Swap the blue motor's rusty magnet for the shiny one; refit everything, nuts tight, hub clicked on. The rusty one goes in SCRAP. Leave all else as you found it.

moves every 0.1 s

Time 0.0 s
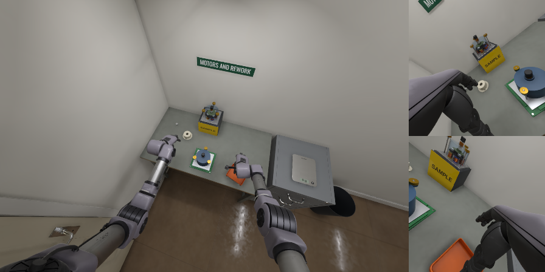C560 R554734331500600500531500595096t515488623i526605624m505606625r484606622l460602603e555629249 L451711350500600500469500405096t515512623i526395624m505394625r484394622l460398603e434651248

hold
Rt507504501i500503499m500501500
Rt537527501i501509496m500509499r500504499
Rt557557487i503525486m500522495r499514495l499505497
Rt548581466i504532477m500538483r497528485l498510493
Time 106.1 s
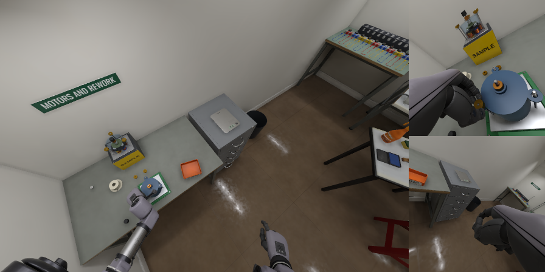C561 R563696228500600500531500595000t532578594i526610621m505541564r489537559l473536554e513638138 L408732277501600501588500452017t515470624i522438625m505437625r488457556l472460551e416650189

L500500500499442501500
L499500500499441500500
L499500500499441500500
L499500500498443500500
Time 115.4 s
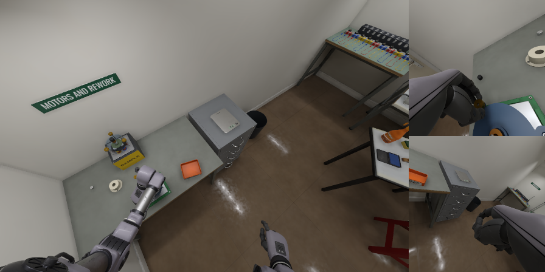C561 R563696229500600500531500595000t532578594i526610621m505541564r489537559l473536554e514638138 L407732277500600500557500582017t514469624i522438625m505437625r488457555l472460551e420657222

L500500500500505500500t502489497i500506499m500504499
L500500500500512500500t500497500i500501500m500501500
L500500499500522500500t500501500i500499500m500499500
L500500500500532500500
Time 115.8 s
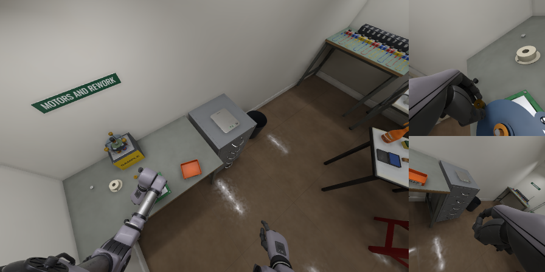C561 R563696229500600500531500595000t532578594i526610621m505541564r489537559l473536554e513638138 L407731277500600500574500567020t515471625i522436625m505436625r488457555l472460551e422657219

L501500500500544500500t500500499i500499500
L501500500500553500500t499500500i500499500m500499500
L501500499500557500500t499503500i500496500m500496500
L500500499501558500500t500506500i501494500m500494500r500502504l500501503
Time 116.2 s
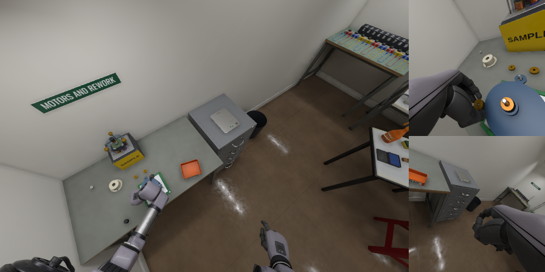C561 R563696229500600500531500595000t532578594i526610621m505541564r489537559l473536554e513638138 L407731277500600499600500500025t514473625i522433625m505433625r488457556l472460551e424656204

L501500500501559500500t501504500i500496500m500496500r500503506l500501504
L501500500501559500500r500502508l500501505
L501500500501558500500l500501505
L500500499501558499500r500500504
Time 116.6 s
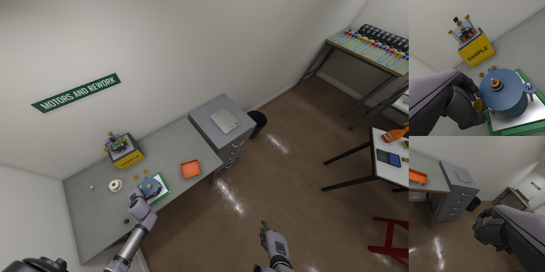C561 R563696229500600500531500595000t532578594i526610621m505541564r489537559l473536554e514638138 L408732277499600499567500426031t515476625i523430625m505430625r489460564l473462558e414649188

L500499499501559499500l500501503
L500499499501557499500
L500499500501550499500r500500501
L499499500501542499500
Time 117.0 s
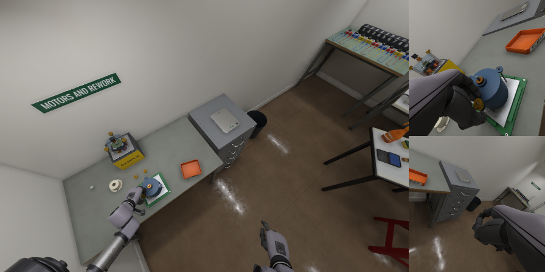C561 R562696228500600500531500595000t532578594i526610621m505541564r489537559l473536554e514638138 L408732277499600500499500400031t515476625i523430625m505430625r489460566l473463560e398641185

L499499501500537499500
L499499500500537499500
L500499500500537499500
L500500500500537500500
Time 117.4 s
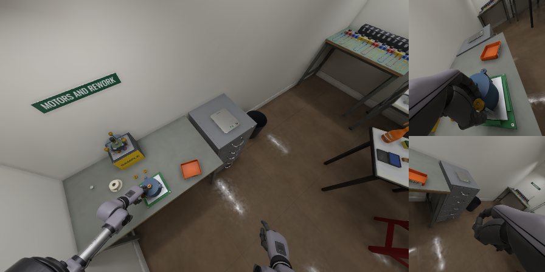C561 R563696228500600500531500595000t532578594i526610621m505541564r489537559l473536554e514638138 L408732277500600500450500414031t515476625i523430625m505430625r489460566l473463560e385636191

L500500500499541500500
L500499500499545500500
L500498501499548499500
L500499501499552499500
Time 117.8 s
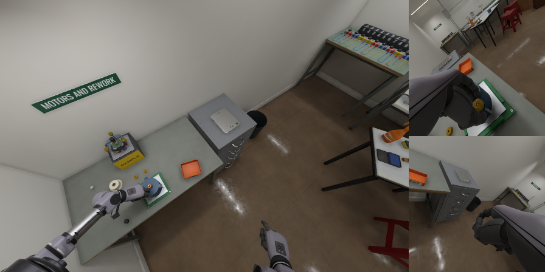C561 R563696228500600500531500595000t532578594i526610621m505541564r489537559l473536554e514638138 L408732277499600500408499461031t515476625i522430625m505430625r489460566l473463560e375631206

L500499501499556499500
L499499500499558499500
L499500500499559500500
L499500501499559501500
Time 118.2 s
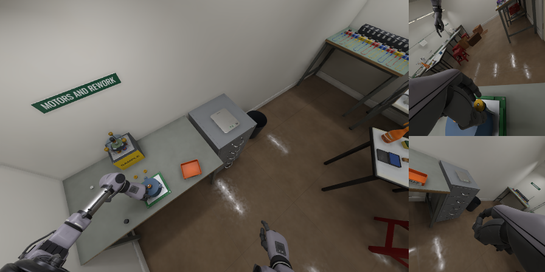C561 R562696229500600500531500595000t532578594i526610621m505541564r489537559l473536554e513638138 L407732277501600502409500540031t515476625i522430625m505430625r489460566l473463560e381638220

L499500500498558501500
L499500500498558501500
L499500501499556502500
L500499501499544502500
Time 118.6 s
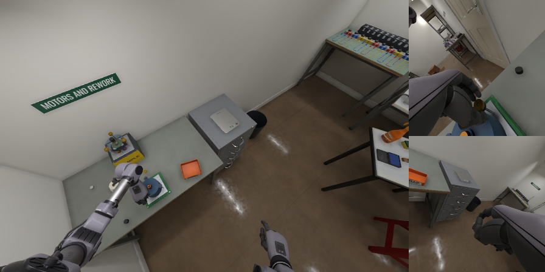C561 R563696229500600500531500595000t532578594i526610621m505541564r489537559l473536554e513638138 L407732277501600501457499590031t515476625i522430625m505430625r489460566l473463560e398649229

L500499500499532502500
L499499500499516502500
hold
hold
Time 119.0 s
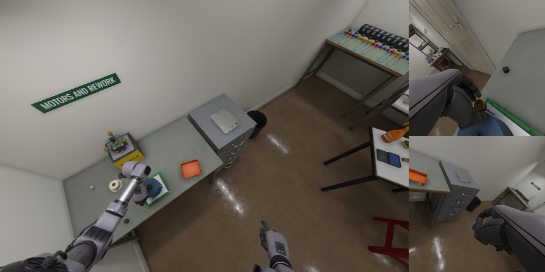C561 R563696229500600500531500595000t532578594i526610621m505541564r489537559l473536554e513638138 L407731277501600500485500599031t515476625i522430625m505430625r489460566l473463560e405652229

Lt500499500i500501500
Lt500495500i500504500m500504500
L500500500500499500500t500494500i500505500
L500500500500497500500t500495500i500505500m500504500
L500500500500494500500t500500499i500505500m500504500
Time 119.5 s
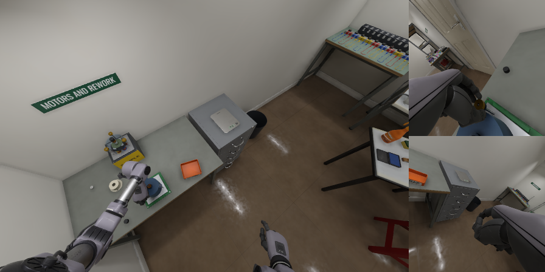C561 R563696229500600500531500595000t532578594i526610621m505541564r489537559l473536554e514638138 L407731277500600500483500599022t515472625i522435625m505434625r489460566l473463560e405652229

L500500499500489500500t500501500i500505500m500504500
L500500499500478500500i500501500m500505500
L499500500500467500500m500505500
L499500500500456500500t500495499i500503499m500501499
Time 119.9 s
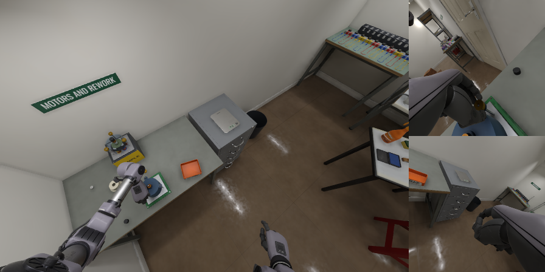C561 R563696228500600500531500595000t532578594i526610621m505541564r489537559l473536554e514638138 L407732277500600500455500589021t515474625i522437626m505438626r489460566l473463560e398649229

L500500500500448500500t501489497i499507498m500504498r500500498l500500498
L500499500500444500500t502483495i499510497m500507496r500500497
L500499500501443499500t503483495r500500497l500500497
L500499500501443499500i499510497m500508496r500500497
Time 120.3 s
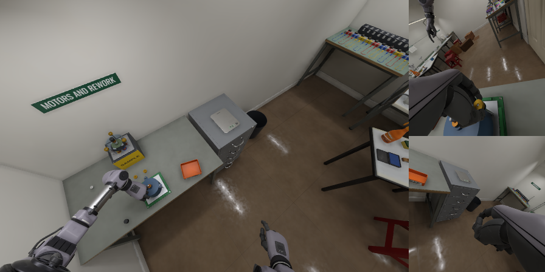C561 R563696229500600500531500595000t532578594i526610621m505541564r489537559l473536554e514638138 L407732277499600499406499534017t514471624i522439625m505438625r489460563l473463557e382640221

L500499500501443499500m500508497r500500497l500500498
L500499500501443500500r500500497l500500498
L500500500501445500500r500500497l500500498
L500500499501449500500
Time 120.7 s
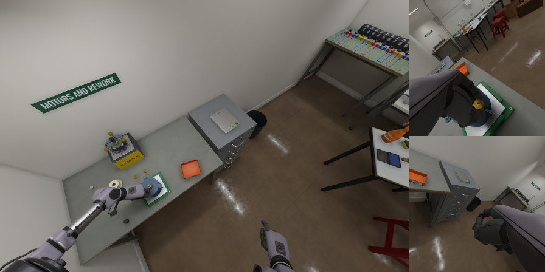C561 R563696229500600500531500595000t532578594i526610621m505541564r489537559l473536554e514638138 L408732277499600499410499456017t515470624i522439625m505438625r489460560l473463555e375632207

L500499499501454500500r500499497l500499498
L500500499501458500500
L500500500501461501500
L500499500501461501500r500499499l500499498
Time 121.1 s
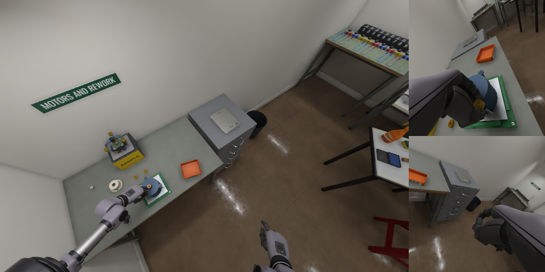C561 R563696228500600500531500595000t532578594i526610621m505541564r489537559l473536554e513638138 L408732277501600499452499412017t515470624i522439626m505438625r488459557l473462553e384635193

L500499499501462501500
L500500499501462501500
L500500500501463501500
L500500500501460501500
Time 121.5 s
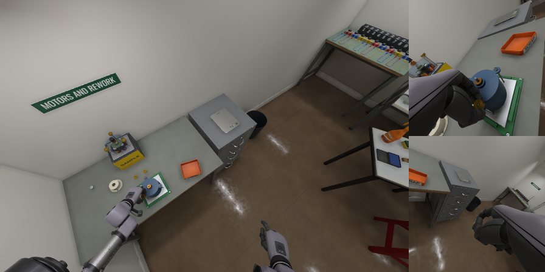C561 R563696229500600500531500595000t532578594i526610621m505541564r489537559l473536554e513638138 L408732277501600499504499400017t515470624i522439626m505438625r488458556l472461551e397640185

L500500500500452501500
L500499500500446501500
L500499500500444501500
L500499500500444501500
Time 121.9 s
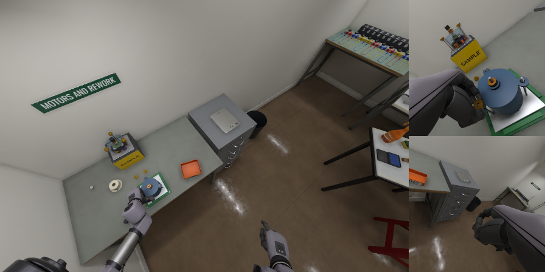C561 R563696229500600500531500595000t532578594i526610621m505541564r489537559l473536554e513638138 L408731277501600500562499422017t515470624i522438626m505438625r488458556l472461551e412648187

L500500500500444501500
L500500500499443501500
L500499500499443501500
L500499500499442500500
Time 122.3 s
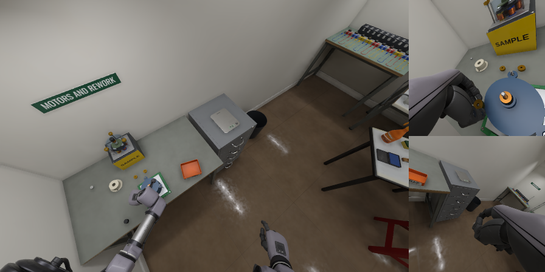C561 R563696229500600500531500595000t532578594i526610621m505541564r489537559l473536554e513638138 L407732277501600501600499499017t515470624i522439626m505439625r488458556l472461551e423655201

L500499500499443500500
L500499500499447500500t501484495i499511496m500507497r500499500l500499500
L501499500498458500500
L501499500498471500500
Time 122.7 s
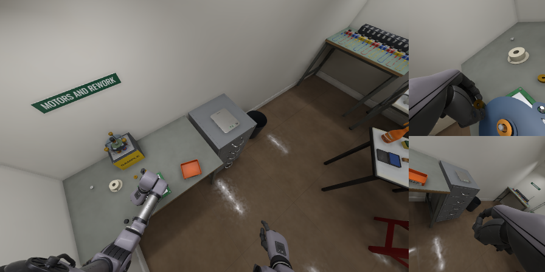C561 R562696229500600500531500595000t532578594i526610621m505541564r489537559l473536554e514638138 L407731277500600501575499566016t515470624i522439625m505439625r488457556l472460551e423657217

L501499500499485500500
Lt501486496i499510497
Lt501485496i499511497
hold
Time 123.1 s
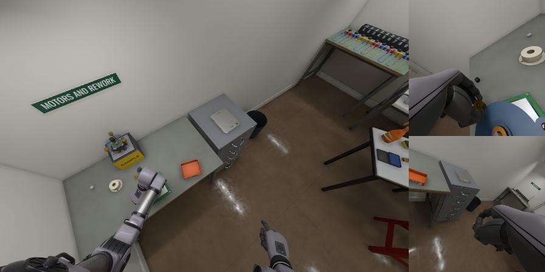C561 R562696228500600500531500595000t532578594i526610621m505541564r489537559l473536554e514638138 L407731277500600500566500575017t514470624i522439626m505439625r488457556l472460551e422657220

L501499500500502500500t501490498i499507498m500504499
L501500500500507500500t500498500i500501500m500501500
L501500500500514499500t500500499i500499500m500499500
L501500500500525499500t500501499
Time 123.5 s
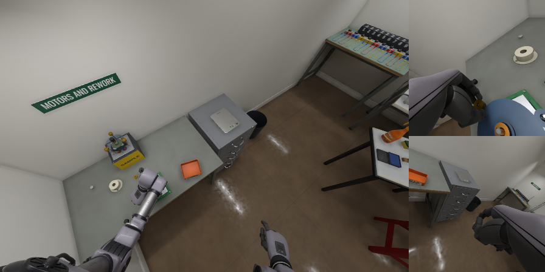C561 R563696229500600500531500595000t532578594i526610621m505541564r489537559l473536554e514638138 L407731277500600500575500566020t515472624i522437626m505437626r488457556l472460551e422657218

L501500500500536500500i500500499m500499499
L501500500500547500500t500501500i500499499
L501500501501555500500t500504500i500496499m500496499
L500500500501557500500t500505500i501493499m500493500r500502504l500501503
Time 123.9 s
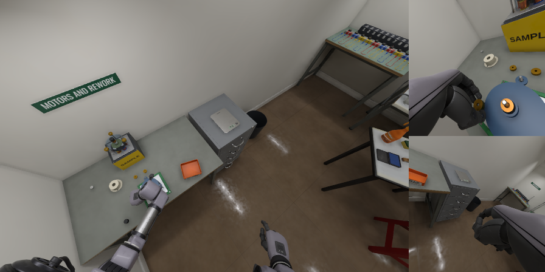C561 R563696228500600500531500595000t532578594i526610621m505541564r489537559l473536554e513638138 L408731278501600500600499503025t515474624i522434625m505434625r488457556l472460551e424656204

L500500499501558500500r500503506l500501504
L500500499501559500500t500501501i500497501m500497501r500502507l500501504
L501500499501559500500i500500501r500501505l500501504
L500500499501558500500i500501500m500501500r500500504l500501504
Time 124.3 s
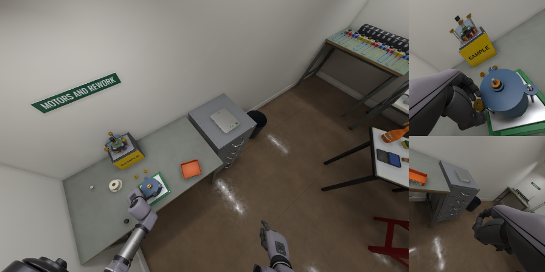C561 R563696228500600500531500595000t532578594i526610621m505541564r489537559l473536554e514638138 L408731277500600499569500428032t515477625i523429626m505429626r489460564l473462557e415649188

L500499499501557499500l500501503
L500500499500553499500
L500499500501550499500
L500499500501544499500
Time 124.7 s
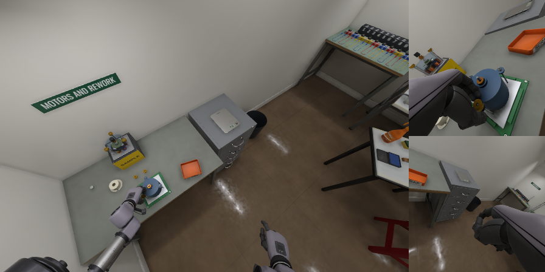C561 R563696229500600500531500595000t532578594i526610621m505541564r489537559l473536554e514638138 L408731277499600500502500400031t515477625i523430625m505430625r489460566l473462559e399641185

L498499500500539499500
L498500500500537499500
L499500500500537499500
L500500500500538500500
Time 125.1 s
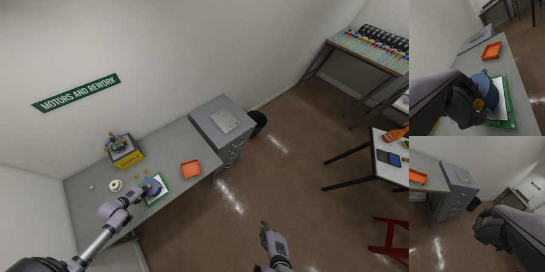C561 R563696228500600500531500595000t532578594i526610621m505541564r489537559l473536554e514638138 L407732277500600500451500413031t515477625i523430625m505430625r489460566l473462559e386636191

L500499500499539500500
L500499500499543500500
L499499500499547499500
L500499501499551499500
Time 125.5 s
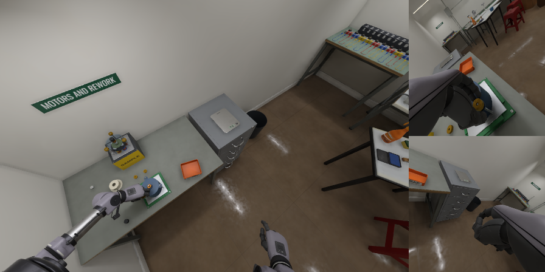C561 R562696228500600500531500595000t532578594i526610621m505541564r489537559l473536554e514638138 L407732277499600501409499458031t515477625i523430625m505430625r489460566l473462559e375631205

L500499501499555499500
L500499501499558499500
L499499501498559500500
L499500500498558501500
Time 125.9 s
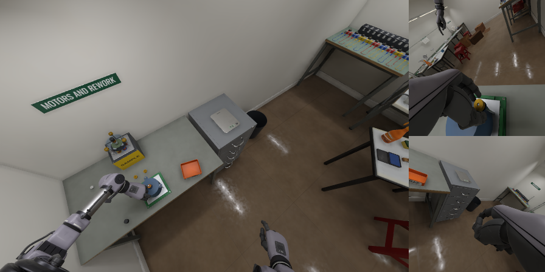C561 R562696228500600500531500595000t532578594i526610621m505541564r489537559l473536554e513638138 L407731277500600501407500538031t515477625i523430625m505430625r489460566l473462559e380638220

L499500500498558501500
L499500500499558501500
L499499501499559501500
L500499501498552502500
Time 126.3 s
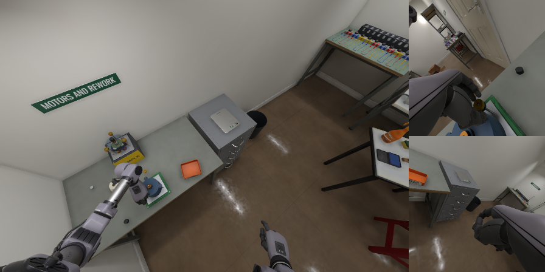C561 R563696228500600500531500595000t532578594i526610621m505541564r489537559l473536554e513638138 L407731277502600501465499594031t515477625i523430625m505430625r489460566l473462559e397649228

L501499501498542502500
L500499500499528502500
L499500499499514502500
L499500500
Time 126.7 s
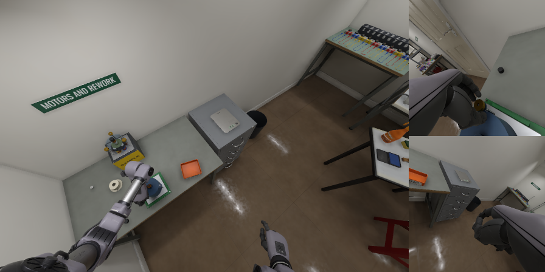C561 R563696228500600500531500595000t532578594i526610621m505541564r489537559l473536554e513638138 L407731277501600500497500600031t515477625i523430625m505430625r489460566l473462559e408653229

hold
hold
L500500499500500500500t500496500i500502500m500503500
L500500500t500494500i500504500m500505500
L499500500500499500500t500494500i500504500m500505500
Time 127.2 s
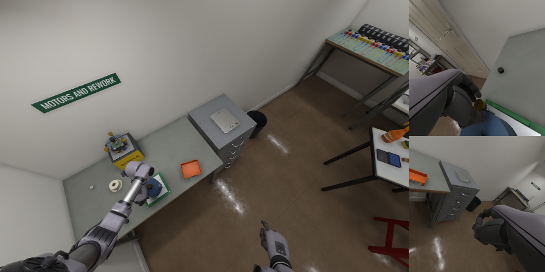C561 R563696228500600500531500595000t532578594i526610621m505541564r489537559l473536554e513638138 L407731277500600500498500600026t515473625i522432625m505433625r489460566l473462559e409653229

L499500500500497500500t500494500i500504500m500505500
L500500500500493500500t500500499i500504500m500505500
L500500499500488500500i500504500m500501500
L500500499500478500500i500502500
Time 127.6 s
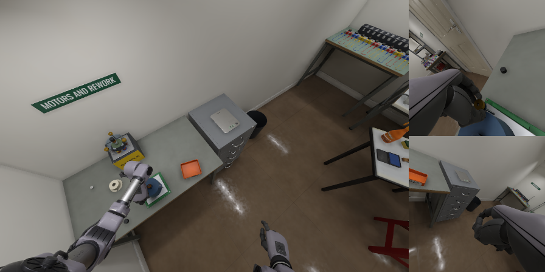C561 R563696228500600500531500595000t532578594i526610621m505541564r489537559l473536554e514638138 L407731277500600500488500599021t514473624i522436625m505437626r489460566l473462559e407653229

L500500500500467500500t502490498m500503498
L499500500500455500500t502483497i500503499m500507498r500500497l500500498
L500500499501446500500t502480495i500507498m500509497
L500499498501442499500t502483495i499508497r500500497l500500497
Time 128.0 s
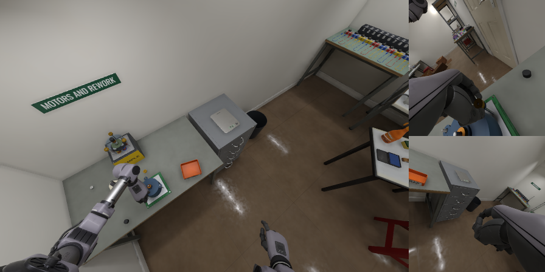C561 R563696229500600500531500595000t532578594i526610621m505541564r489537559l473536554e514638138 L407732277499600500435499576017t514469624i522436625m505437626r489460564l473462558e393646227

L501499498500441499500m500509496r500500497
L501500499500442499500l500500498
L501500499501441499500r500500497l500500498
L501499499501441499500
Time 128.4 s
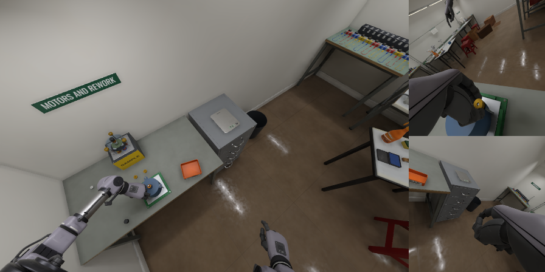C561 R562696229499600500531500595000t532578594i526610621m505541564r489537559l473536554e514638138 L407731277499600499400499503016t514469624i522437625m505438625r489460560l473462555e377635216

L501500499501442499500r500499497l500499498
L501500500501447499500
L501500500501452500500
L501500500501455500500r500499498l500499498
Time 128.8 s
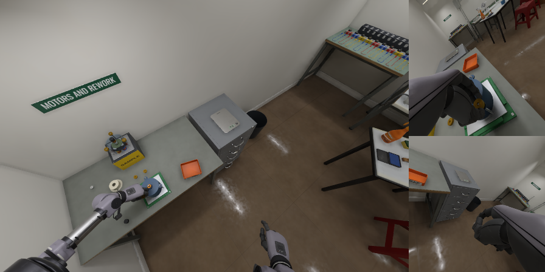C561 R562696228500600500531500595000t532578594i526610621m505541564r489537559l473536554e514638138 L407731277500600498425499434016t514469624i522437625m505438625r488459557l473461553e377632201

L501499500502458500500
L501499500501462501500
L501500500501462501500
L501500501501462501500
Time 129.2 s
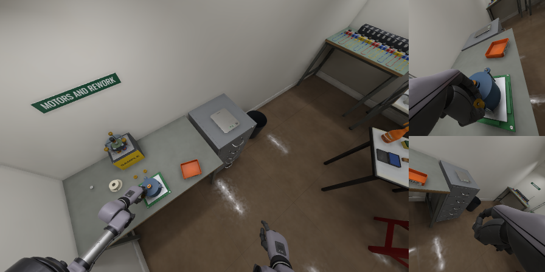C561 R563696229500600500531500595000t532578594i526610621m505541564r489537559l473536554e513638138 L407731277500600498473499404016t514469624i522437625m505437625r488458556l472461551e390637188

L501500501501463501500
L501500501501461501500
L501500501501453500500
L500500501501445500500t502486496i499507498m500508497r500499500l500499500
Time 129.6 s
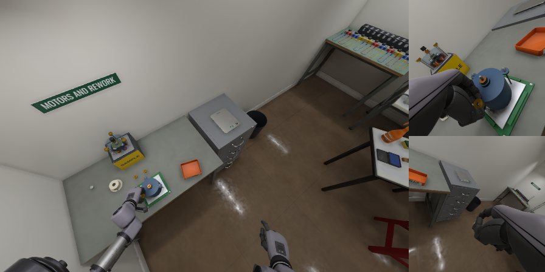C561 R562696228500600500531500595000t532578594i526610621m505541564r489537559l473536554e513638138 L408731277500600499530499405016t514469624i522437625m505437625r488458556l472461551e402643184

L500499502501441501500t503484495m500509496
L500499502500441501500
L499500501500442500500t502484495
L499500501500442500500
